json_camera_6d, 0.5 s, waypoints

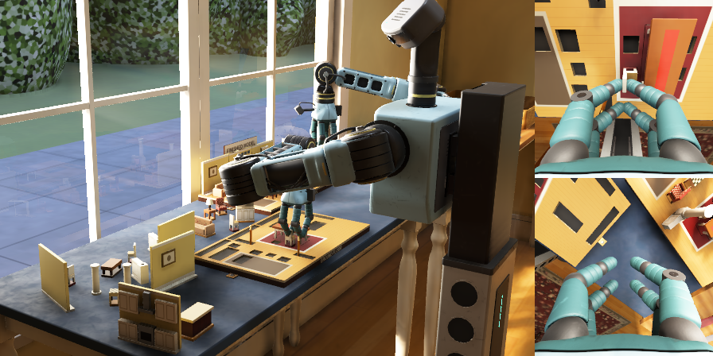R 169 -97 2124, -1 96 26, -24 -26 93, 16, tips 19 -17 131, 19 16 131, -19 16 131, -19 -17 131. L 73 139 1823, -3 97 25, 54 -20 82, 0, tips 19 9 130, 19 -7 131, -19 -6 130, -19 5 130. Base. Camera 671, 1 -96 -27
{"right": {"position": [0.169, -0.097, 2.124], "rotation": [-0.969, 0.052, -0.240, -0.245, -0.260, 0.934], "gripper": 0.016, "thumb": [0.019, -0.017, 0.131], "index": [0.019, 0.016, 0.131], "middle": [-0.019, 0.016, 0.131], "ring": [-0.019, -0.017, 0.131]}, "left": {"position": [0.073, 0.139, 1.823], "rotation": [-0.843, -0.161, 0.513, 0.537, -0.198, 0.820], "gripper": 0.000, "thumb": [0.019, 0.009, 0.130], "index": [0.019, -0.007, 0.131], "middle": [-0.019, -0.006, 0.130], "ring": [-0.019, 0.005, 0.130]}, "base": [0.000, 0.000, 0.000]}

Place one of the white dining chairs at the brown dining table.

{"right": {"position": [0.169, -0.097, 2.124], "rotation": [-0.969, 0.053, -0.239, -0.245, -0.261, 0.934], "gripper": 0.017, "thumb": [0.019, -0.017, 0.131], "index": [0.019, 0.016, 0.131], "middle": [-0.019, 0.017, 0.131], "ring": [-0.019, -0.016, 0.131]}, "left": {"position": [0.073, 0.142, 1.824], "rotation": [-0.843, -0.160, 0.513, 0.536, -0.198, 0.820], "gripper": 0.000, "thumb": [0.019, 0.000, 0.126], "index": [0.019, 0.008, 0.123], "middle": [-0.019, 0.007, 0.123], "ring": [-0.019, -0.007, 0.123]}, "base": [0.000, 0.000, 0.000]}
